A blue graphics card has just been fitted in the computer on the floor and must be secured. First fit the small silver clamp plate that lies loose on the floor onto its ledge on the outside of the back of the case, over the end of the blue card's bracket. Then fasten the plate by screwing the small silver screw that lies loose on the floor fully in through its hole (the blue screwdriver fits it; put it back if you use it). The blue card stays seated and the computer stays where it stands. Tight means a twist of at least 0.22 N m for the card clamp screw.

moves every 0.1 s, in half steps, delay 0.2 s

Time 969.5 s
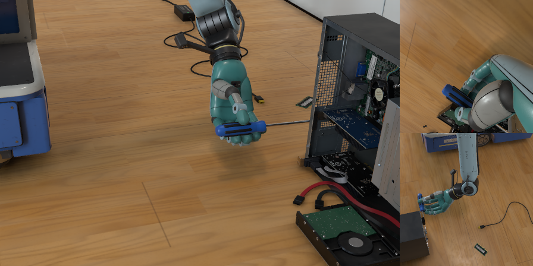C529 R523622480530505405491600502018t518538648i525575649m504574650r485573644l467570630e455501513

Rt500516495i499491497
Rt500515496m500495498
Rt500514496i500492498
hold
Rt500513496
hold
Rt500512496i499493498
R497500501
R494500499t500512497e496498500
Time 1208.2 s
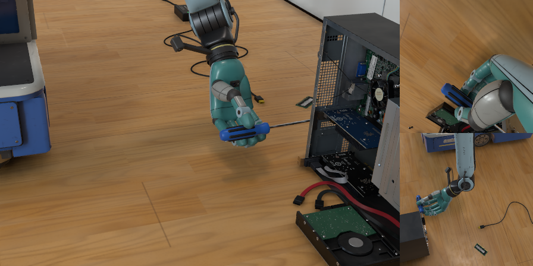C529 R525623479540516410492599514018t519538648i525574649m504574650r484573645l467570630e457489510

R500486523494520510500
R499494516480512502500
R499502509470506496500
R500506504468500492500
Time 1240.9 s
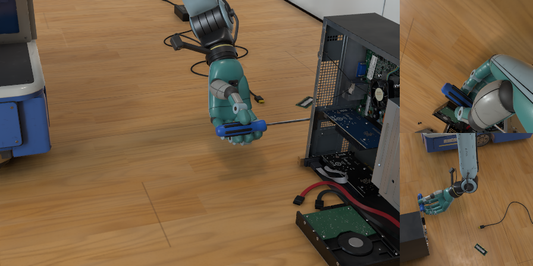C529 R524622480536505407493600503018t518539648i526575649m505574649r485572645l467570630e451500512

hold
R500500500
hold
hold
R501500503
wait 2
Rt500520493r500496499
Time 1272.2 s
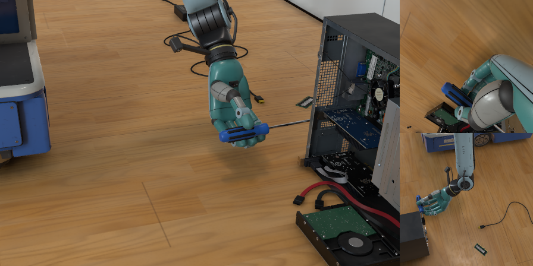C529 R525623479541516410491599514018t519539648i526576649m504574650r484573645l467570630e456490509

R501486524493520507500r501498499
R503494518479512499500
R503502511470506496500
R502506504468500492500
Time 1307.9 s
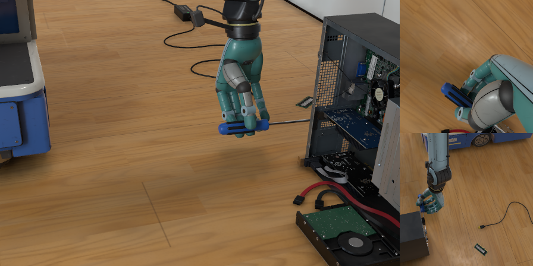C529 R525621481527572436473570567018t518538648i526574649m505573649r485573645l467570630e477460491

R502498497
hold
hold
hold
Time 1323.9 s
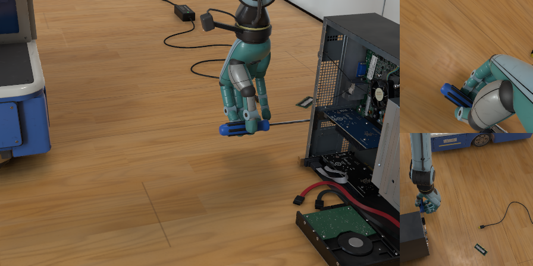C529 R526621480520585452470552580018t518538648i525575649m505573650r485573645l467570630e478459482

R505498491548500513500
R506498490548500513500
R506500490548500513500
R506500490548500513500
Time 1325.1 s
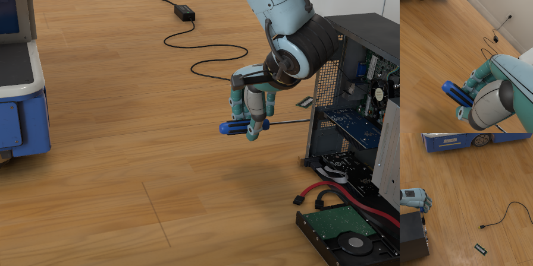C529 R527622479501598520465481592000t517550645i525568647m505568647r485572644l467570630e467493456

Rt499503499
R498500499503500499500l500498500
Rt500501500l500498500
Rt500498501i500499500
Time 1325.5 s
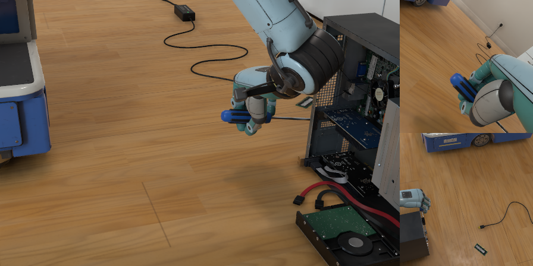C529 R526622480499597525465476591000t516552644i525566647m505566647r485570644l467569630e464499455

R498500499t501496502i500501501m500501501r500501501
R494500499t502496502i500502501l500499500
R488500497t502496502e502486497
R483498497l500499500e506478494
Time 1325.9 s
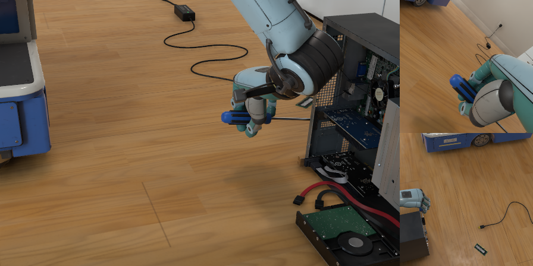C529 R526622479499597526465476591001t517548646i525567648m505567648r485571645l467567630e464499455

R479498496r500499500l500499500e509472494
R473498495i500501501e512464491
R465498495t500499500e514456490
R457498497e516450489
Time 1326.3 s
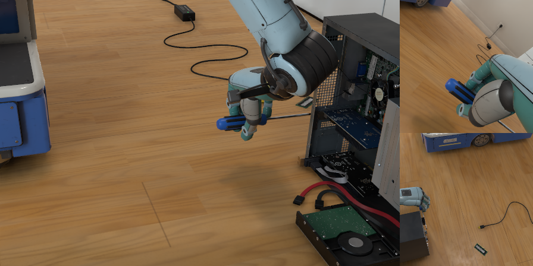C529 R523622479500597526465476591005t518545648i525568649m505567648r485570645l467566630e465495454

R453502504497500501500l500499500
R451510519488502500500m500500501
R450518532479504499500
R450524542472506499500
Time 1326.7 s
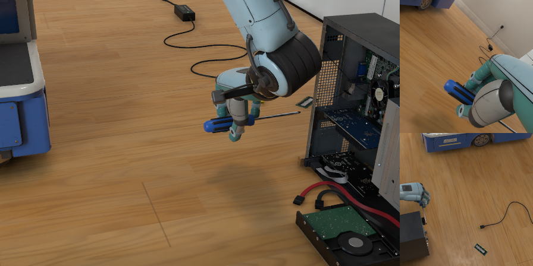C529 R516623479500597524466477591007t518543648i525569649m505567649r485570645l467565630e468487453

R452526543468506499500
R453528546468506499500
R459524540471504498500
R470516529
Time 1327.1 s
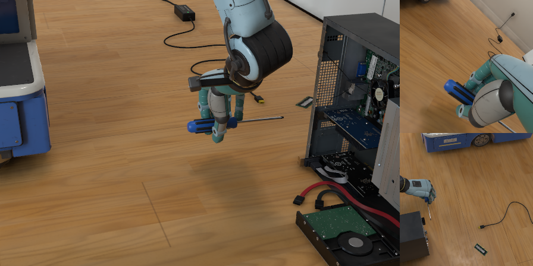C529 R509627485501600509468492595007t518543648i525569649m505567649r485570645l467565630e470477460

R484508514489502498500
hold
hold
R500498500
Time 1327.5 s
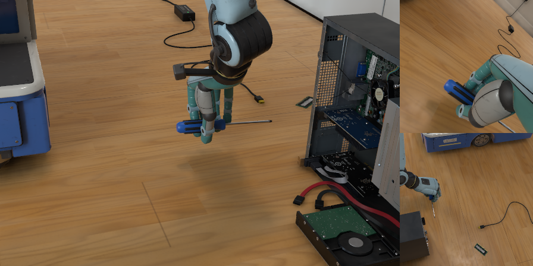C529 R505630488502600501470500595007t518543648i525569649m505567649r485570645l467565630e471474465

hold
R500504500
R500518500500498504500
R502532501
R502542501
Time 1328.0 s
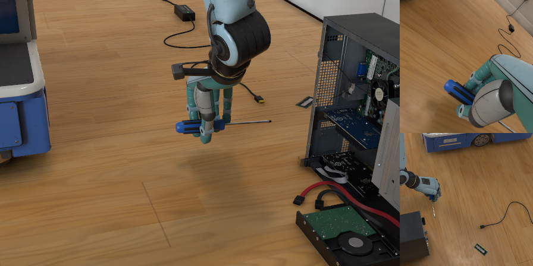C529 R505630488502600500470500595007t518543648i525569649m505567649r485570645l467565630e471475465

R500542500
R500540500
R498534499
R500526500
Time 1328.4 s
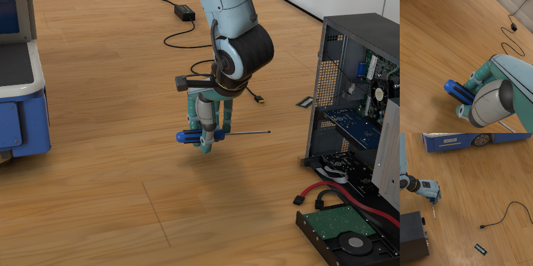C529 R506636488500600500469500595007t518543648i525569649m505567649r485570645l467565630e469483465

R500518500
R500510500
R500506500
hold
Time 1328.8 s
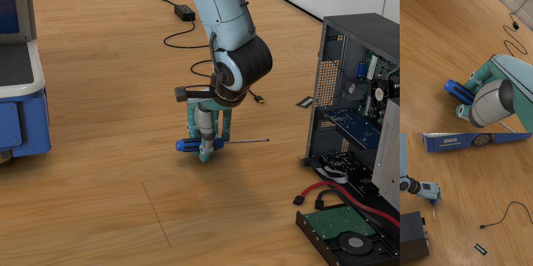C529 R506640488500600500469500595007t518543648i525569649m505567649r485570645l467565630e467487465

Rt500499500i500501500m500501500r500501500l500501500
hold
Rt500498500i500502500m500502500r500502500l500502500
Ri500502500m500502500r500502500l500502500
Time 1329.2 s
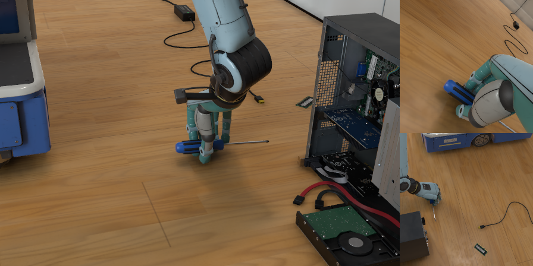C529 R505641488500600500469500595009t517542648i525570649m505568649r485571645l467566630e467488465

Rt500496500i500504500m500504500r500503500l500504500
Rm500503500
hold
hold
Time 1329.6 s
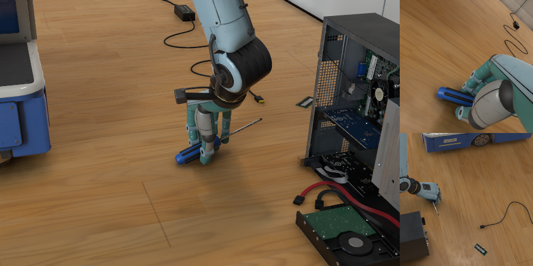C529 R505641488500600500469500595015t517539648i525574649m505571649r485573645l467569630e467488465

Rt500498500i500501500m500503500r500502500l500503500
Ri500502500m500504500r500503500l500507500
Rr500502500l500508500
Rt501499500
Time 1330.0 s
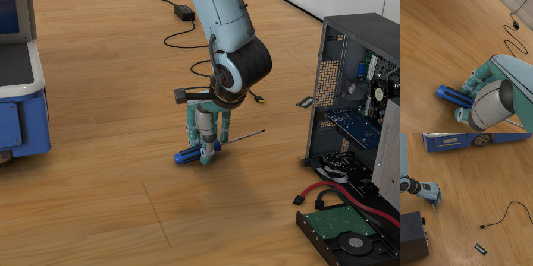C529 R505641488500600500469500595022t517536648i525576650m505574649r485576645l467573630e467488465

Rt501498500i500501500m500502500r500501500l500504500
Rt501496500i500503500m500504500r500503500l500504500
hold
Rt500499500
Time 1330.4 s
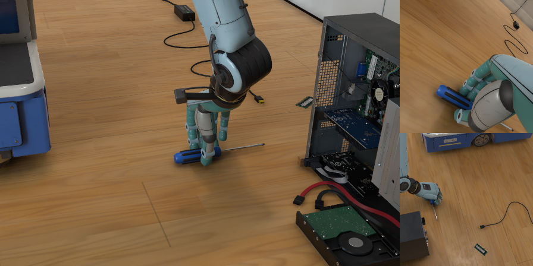C529 R505640488500600500469500595027t518533648i525578650m505577649r485578645l467580630e467488465

Rt500499500m500501500r500502500l500502500
Rt500497500i500503500m500503500r500504500l500504500
hold
hold
hold
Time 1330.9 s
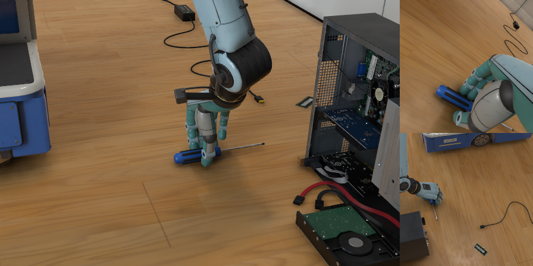C529 R505640488500600500469500595035t518529648i525582650m505582649r485583645l467585630e467488465

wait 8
R494498499
R488498497499498502500
R482498496
R480500495
R484502495
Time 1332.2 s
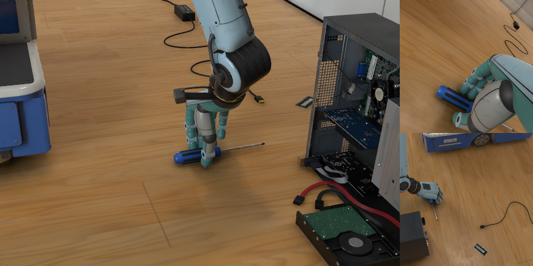C529 R505640488500600500469500595036t518529648i525583650m505582649r485584645l467586630e467487465

R490502496
hold
hold
hold
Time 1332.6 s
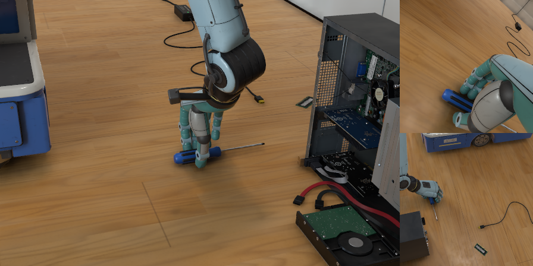C529 R502641487499600500468500595036t518529648i525583650m505582649r485584645l467586630e467487465

Rt500503500i500497500m500498500r500498500l500498500
Rt500506500i500494500m500494500r500494500l500495500
Rt500507499i499496499m500498499l500494500
Rt500501500m500499500r500499500l501499500
Rt500501500i500498500m500499500r500499500l501498500
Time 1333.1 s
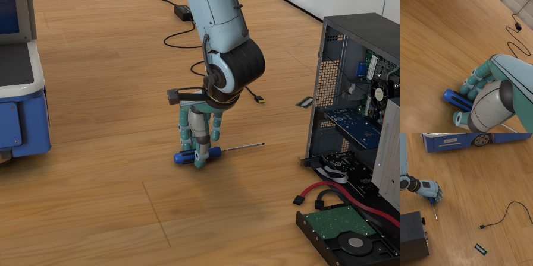C529 R502641487499600500468500595028t518533648i525579650m505579649r485580645l467582630e467487465

Rt500506498i500495499m500497499
Rt501515496i500491498m500495498
Rt501517495i500491497m500495498r500494500l500495500
Rt501514496i500492498m500496499
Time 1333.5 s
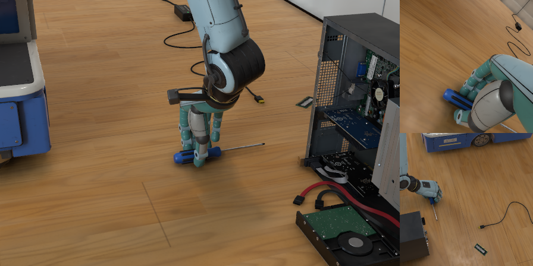C529 R502641487499600500468500595024t518535647i525576649m505577649r485578645l468580630e467487465

Rt501512497l500496500
Rt501511497i499493498r500497499
Rt501512497i499492498
Rt501516495i499491497m500495498r500497499
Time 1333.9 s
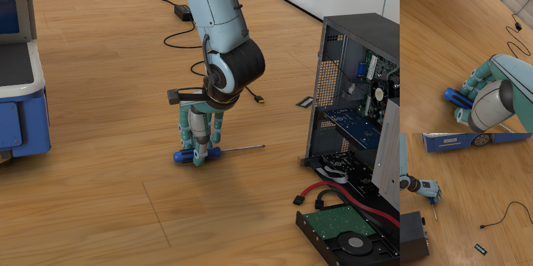C529 R502641487499600500468500595022t518537647i525576649m505577649r485573645l468575630e467487465

Rt501517495i500490497
Rm500495499l500499500
Rt501516496
hold
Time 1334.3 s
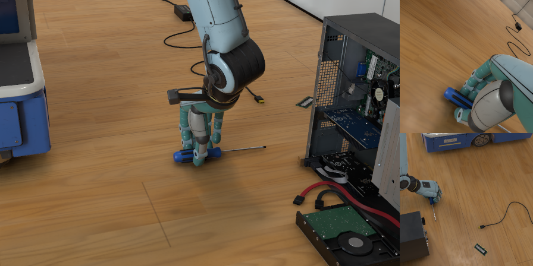C529 R502641487499600500468500595021t519537647i525576649m505576648r485572645l468574630e467487465

hold
R500500500t500514496i500492498m500496499
Rt499512497i500493499m500497499r501499500
Rt499513496i499492498
